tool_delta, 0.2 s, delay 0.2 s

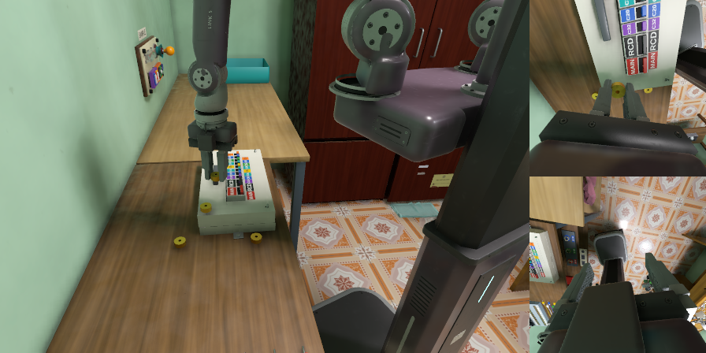R 337 132 1030, 0 100 0, 89 0 46, 94. L -105 366 614, 1 100 -1, 97 -1 -23, 24. Base. Camera 502, 1 52 86, 100 -2 0

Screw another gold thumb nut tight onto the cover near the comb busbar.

R500500500500500500500 L597506510500501481476 B500500500
